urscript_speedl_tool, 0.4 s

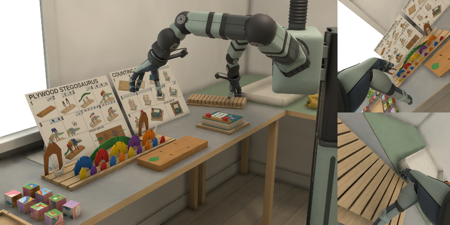R 352 662 2396, -7 98 -16, 41 17 89, 81, tips 13 -31 89, 18 110 89, 3 110 91, -11 111 88. L -70 368 1434, 0 100 -1, 80 -1 -60, 81, tips 13 10 103, 18 -89 104, 3 -89 105, -11 -90 102. Base. Camera 694, 0 30 96, 100 0 0

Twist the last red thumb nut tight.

speedl(in_tool([-0.010, -0.029, 0.029, 0.00, 0.00, 0.00]), a=5) # right
rq_move(0) # right
set_thumb([0.000, 0.000, 0.000]) # right
set_index([0.000, 0.000, 0.000]) # right
set_middle([0.000, 0.000, 0.000]) # right
set_ring([0.000, 0.000, 0.000]) # right
speedl(in_tool([0.000, 0.000, 0.000, 0.00, 0.00, 0.00]), a=5) # left
rq_move(0) # left
set_thumb([0.000, 0.000, 0.000]) # left
set_index([0.000, 0.000, 0.000]) # left
set_middle([0.000, 0.000, 0.000]) # left
set_ring([0.000, 0.000, 0.000]) # left
set_base([0.000, 0.000, 0.000])
